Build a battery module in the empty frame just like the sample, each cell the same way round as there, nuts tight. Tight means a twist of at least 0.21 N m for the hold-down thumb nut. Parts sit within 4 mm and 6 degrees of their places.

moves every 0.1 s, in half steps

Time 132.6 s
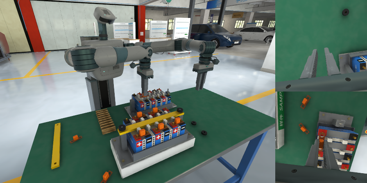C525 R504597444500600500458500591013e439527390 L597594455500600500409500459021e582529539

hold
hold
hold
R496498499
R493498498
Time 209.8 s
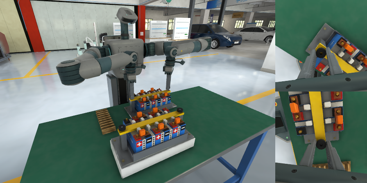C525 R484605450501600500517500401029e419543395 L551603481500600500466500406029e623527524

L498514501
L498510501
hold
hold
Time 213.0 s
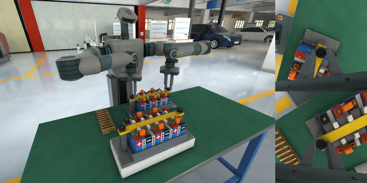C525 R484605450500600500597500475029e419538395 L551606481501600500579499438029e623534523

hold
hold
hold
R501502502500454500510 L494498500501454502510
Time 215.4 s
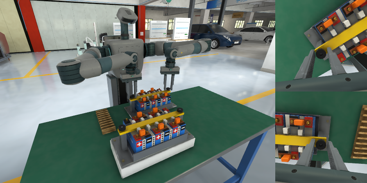C525 R484606451500600500411500455037e420542395 L551606481500600500400500491037e623530524

R501498502499358498500e500504500 L496498501500358500500e499494498
R499500503499358498500 L498498501500358500500
R499500503498358501500 L498498501500358500500
R498500501498362501500e499502498 L499500503500360500500
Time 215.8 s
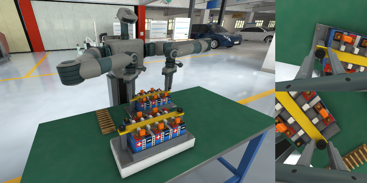C525 R484606451500600500473501404037e420543395 L551606481500600500439500420037e623529524

R498498501498392501500 L499500503500390500500
R498498501500434500463 L499500503500432500463e500496500
R499496503500502500500 L498498501500504500500
R499498503500568500500 L497498497498568501500
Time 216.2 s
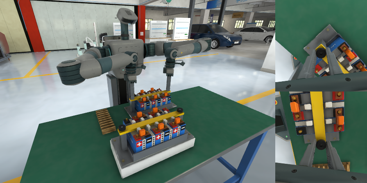C525 R484606450500600500518500402029e420543395 L551606481500600501481501402028e623529524

R499500503500612500500 L497498497498614501500
R499500503500634500500 L497498497498634501500
R499500503500640500500e498498501 L497498497498640501500e500504500
R499500503500640500500 L497498497498642501500
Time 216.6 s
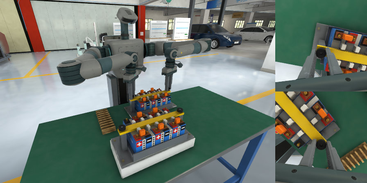C525 R484606451500600500450500413029e420543395 L551606482501600501423501437028e623530524

R499500503500640500500 L497498497498642501500
R499500503500638500500e499496498 L497498497501644502500
R499500503500640500500 L496498495501644502500
R499500503500638500500 L496498495501642502500e499502498
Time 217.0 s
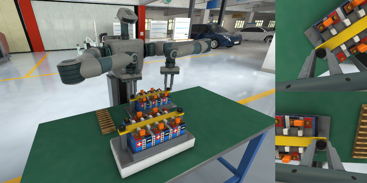C525 R484606451500600500403500476029e420542395 L551606482501600501401500513028e623531524

R498500501502640499500 L494498496498642501500
R498500501502638499500e496498499 L494498496499642503500
R498500501500640500500 L494498496499644503500
R496500501500640500500 L494498496499644503500
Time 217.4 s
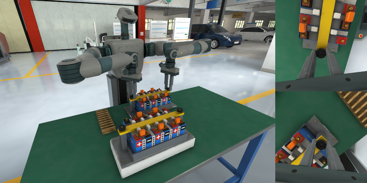C525 R484606451500600500411500546029e420541395 L551606481501600501434500575028e623531524

R496500501500640500500e498496501 L494498496499644503500
R496500501500638500500 L495498497501642502500
R496500501500638500500 L495498497501642502500
R497500503500638500500e498496501 L495498497501642502500e500504500
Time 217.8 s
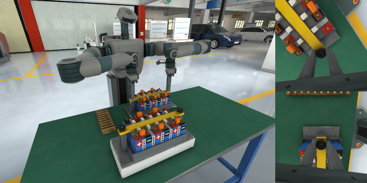C525 R484606451500600500482500598029e420541395 L551606481501600500520500598028e623533524

R497500503500640500500 L493498498501642502500
R497500503500640500500 L495498497501642502500
R497500503502640499500e496496501 L495498497501644502500
R497500503500638500500 L495498497500644500500
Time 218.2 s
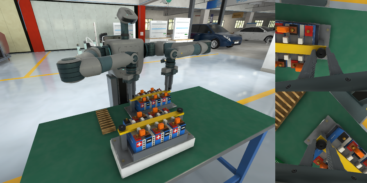C525 R484606450500600500559500581029e420540395 L551606481500600500585500553028e623533524

R497500503500638500500 L496498499500644500500e499502498
R497500503500638500500 L496498499500642500500
R497500503502640499500 L496498499500642500500
R497500503502636499500e499500503 L496498499500640500500
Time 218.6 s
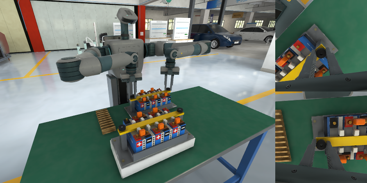C525 R484606450500600500599500513029e420539395 L551606481500600500597500474028e623534524

R497500503500602500500 L496498499500606500500
R497500503500558500500 L496498499500562500500
hold
hold
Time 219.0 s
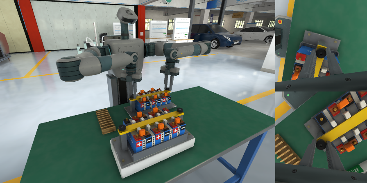C525 R484606450500600500595500468029e420539395 L551606481500600500575500434028e623535524

hold
hold
R497500505500454500510 L497498499500456500510
R497500505500408500508 L497498499500410500509
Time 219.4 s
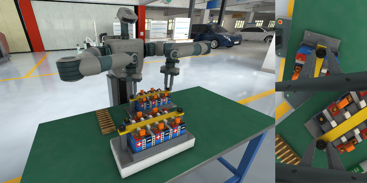C525 R484606451500600500596500472039e420539395 L551606481500600500578500438038e623535524

R499498503499372498500e498504501 L497498499500374500500e500494500
R500498500499360498500 L498498501499362498500
R500498500500358500500 L498498501499358498500
R498498501500358500500e498506501 L499498503499358498500
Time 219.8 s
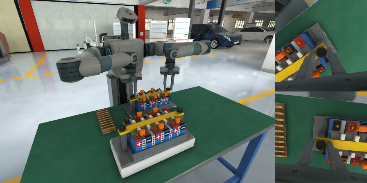C525 R484606451500600500593500538037e420540395 L551606481500600500600500498037e623534524

R499498503500358500500 L499498503498356501500
R499498503500358500500 L499498503498356501500
R499500503500358500500e498504501 L499498503500358500500e501494502
R498500501500358500500 L498498501500358500500
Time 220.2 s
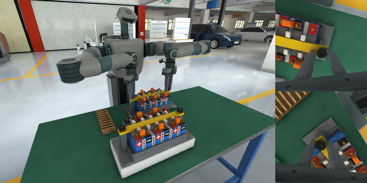C525 R484606451500600500525500597037e420541395 L551606481500600500560500580037e623533524

R498498501499358498500 L498498501500358500500
R498498501499358498500e496506499 L498498501500358500500
R499498503499358498500 L499498503500358500500
R499500503500358500500 L499498503500356500500
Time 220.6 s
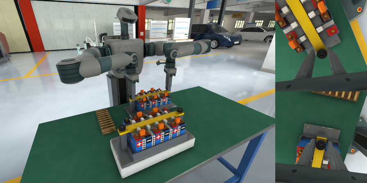C525 R484606451501600500445500584037e420541395 L551606481500600500481500598037e623532524

R499500503498358501500e500502500 L499500503500356500500e497494499
R498498501498358501500 L498500501500358500500
R498498501498358501500 L498498501500358500500
R498498501500358500500 L498498501500358500500
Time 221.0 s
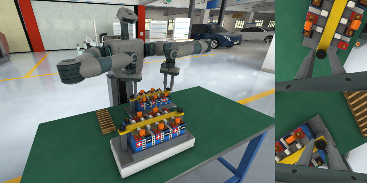C525 R484606451500600500401500516037e420542395 L551606481500600500415500552037e623531524

R499498503500358500500e498504501 L498498501500356500500
R501498502500358500500 L499498503500358500500
R501498502500358500500 L499498503500358500500e497490499
R499498503500358500500 L499498503500358500500
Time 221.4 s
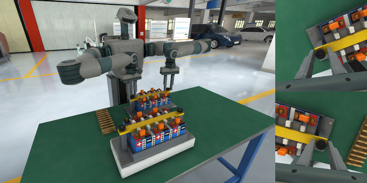C525 R484606451500600500422500438037e420542395 L551606481500600500404500472037e623531524

R498498501500358500500e498504501 L498498501500356500500
R498500501497358499500 L498498501500356500500
R498500501497360499500 L498498501500360500500
R499500503500390500500 L499500503500390500500
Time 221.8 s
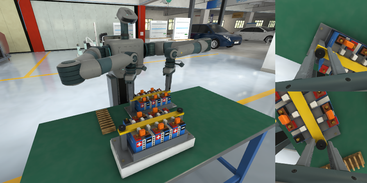C525 R484606451501600500493500400037e420543395 L551606481500600500457500410037e623530524

R499498503500432500463 L499500503500434500463
R499498503500502500500e500494500 L499498503500504500500
R498498501500568500500 L498498501498568501500e498498501
R499498503500614500500 L499498496498614501500
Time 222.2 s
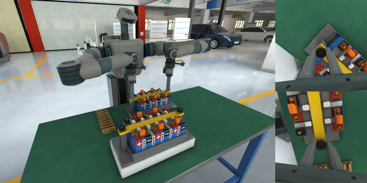C525 R484606451500600500508500400029e420543395 L551606481500600501469501405028e623530524

R499498503500634500500 L499498496498634501500
R499498503500640500500 L499498496498640501500
R499498503500640500500 L499498496498642501500
R499498503500640500500e499494498 L497498497498642501500
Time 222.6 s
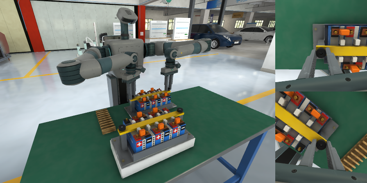C525 R484606451500600500434500425029e420543395 L551606482500600501411501454028e623531524

R499498503500638500500 L496498495498642501500e499506498
R499498503502638499500 L496498495500642500500
R499498503502638499500 L496498495501644502500
R499498503502640499500 L496498495501644502500e500502500
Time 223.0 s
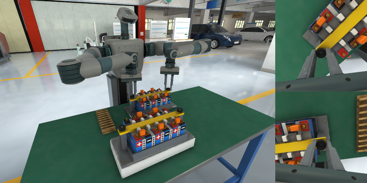C525 R484606451500600500400500496029e420542395 L551606482501600501406500533028e623531524

R499498503502640499500e500496500 L494498496499642503500
R499498503502640499500 L494498496499642503500
R497498503502640499500 L494498496499642503500
R497498503502638499500e496498499 L492498496499644503500
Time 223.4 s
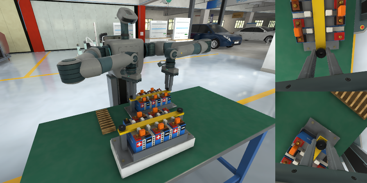C525 R484606451500600500428500570029e420541395 L551606481501600501460500592028e623531524

R497498503502638499500 L492498496501644502500
R497498503502638499500 L492498496501642502500
R497498503502640499500e496494501 L493498498501642502500
R497498503502640499500 L493498498501642502500
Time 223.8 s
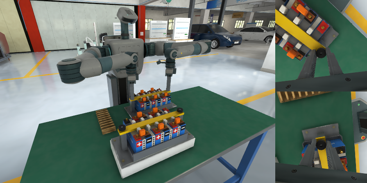C525 R484606450500600500501500600029e420541395 L551606481501600500539500592028e623533524

R497498503500640500500 L493498498501644502500
R497498503500640500500 L493498498501642502500e500506500
R497498503502638499500e496500501 L494498500501642502500
R497498503502638499500 L494498500501642502500
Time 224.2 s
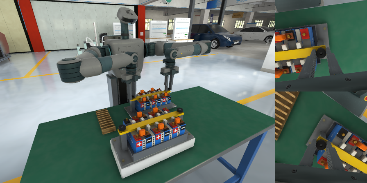C525 R484606450500600500574500568029e420540395 L551606481501600500594500534028e623534524

R497498503502638499500 L496498499500644500500
R497498503500640500500e495498497 L496498499500644500500
R497498503500638500500 L496498499500640500500
R497498503499604498500 L496498499500606500500
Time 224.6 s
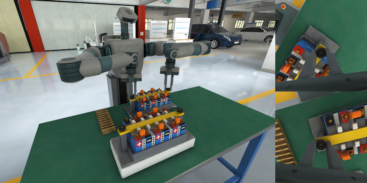C525 R484606450500600500600500493029e420540395 L551606481500600500589500455028e624534524

Re496496499 L496498499500562500500e499506498
R497498503499522498500
hold
hold
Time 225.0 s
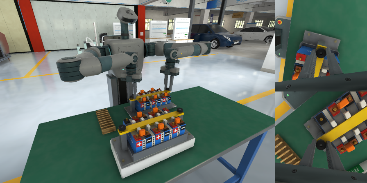C525 R484606450500600500595500468029e420539395 L551606481500600500574500433028e624535524

hold
R497498503502452499510 L497498499500456500510
R497498503500406500508 L497498499500408500509e497492497
R499498503500372500500 L497498499500372500500
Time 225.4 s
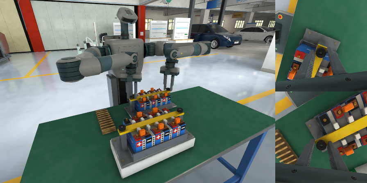C525 R484606451500600500598500480039e420539395 L551606481500600500582500443038e623535524

R500500500499362498500e498506501 L498498501500362500500
R501498502499360498500 L499498503500358500500
R498498501499358498500 L499498503500358500500
R499500503500358500500e500506500 L497500503500358500500
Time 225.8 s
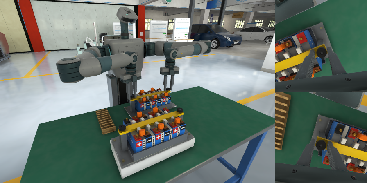C525 R484606451500600500576500565037e420540395 L551606481500600500596500529037e623533524

R498500501500358500500 L498498501500358500500
R500500500500358500500 L498498501500358500500
R499498503500358500500e498502501 L499498503500356500500e501496502
R499498503499358498500 L499498503500356500500
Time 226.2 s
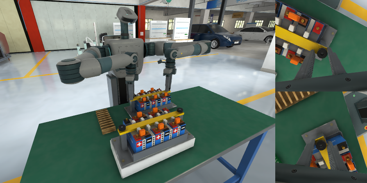C525 R484607451500600500514500599037e420541395 L551606481500600500552500585037e623533524

R499498503499358498500 L499498503499358498500
R499498503500358500500e498502501 L499498503499358498500e499492498
R498498501498358501500 L498498501500358500500
R498498501498358501500 L498498501500356500500
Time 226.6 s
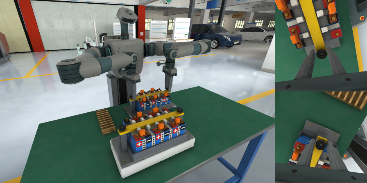C525 R484606451500600500429500570037e420541395 L551606481500600500462500592037e623532524

R499498503500358500500 L499498503500356500500
R499500503500358500500e498504501 L499498503500358500500e497494499
R498500501500358500500 L498498501500358500500
R498498501499358498500 L498498501500358500500
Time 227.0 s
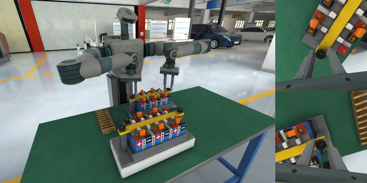C525 R484607451500600500400500494037e420542395 L551606481500600500406500533037e623531524

R498498501500358500500 L498498501500358500500
R499498503500358500500e500500500 L499500503500358500500
R499498503498358501500 L499500503500358500500e501492502
R501498502497356499500 L501498502500356500500
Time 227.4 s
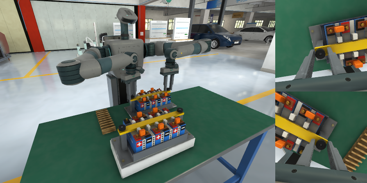C525 R484606451500600500437500422037e420542395 L551606481500600500412500453037e623531524

R499498503499356498500 L498498501500356500500
R498500501500360500500 L498498501499360498500
R498500501500392500500 L498498501499390498500
R498498501500434500463 L498498501500434500463
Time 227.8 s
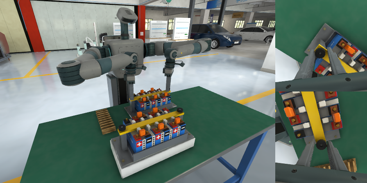C525 R484606451500600500504500400037e420544395 L551606481500600500465500406037e623530523

R499498503500504500500e500494500 L499498503498504501500
R499498503500568500500 L499498503500568500500e503500503
R499498503500612500500 L499498496498614501500
R499498503500632500500 L499498496498634501500
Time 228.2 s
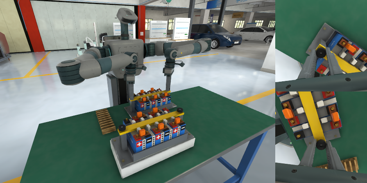C525 R484606451500600500490500400029e419543395 L551606482500600501453501412028e623530524

R499498503500640500500 L499498496498640501500
R499498503500640500500 L497498497498642501500
R499498503500640500500e502496499 L497498497499642503500e501506502
R499498503500638500500 L496498495501642502500
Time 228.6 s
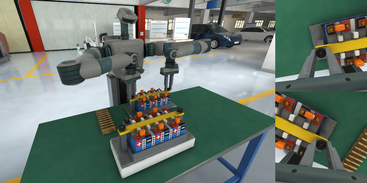C525 R484607451501600500428500431029e420543395 L551606482501600500407501464028e623531524

R499498503500640500500 L496498495501642502500
R498498501502640499500e500496500 L496498495498642501500e500504500
R498498501502640499500 L496498495499642503500
R498498501502638499500 L494498496499642503500
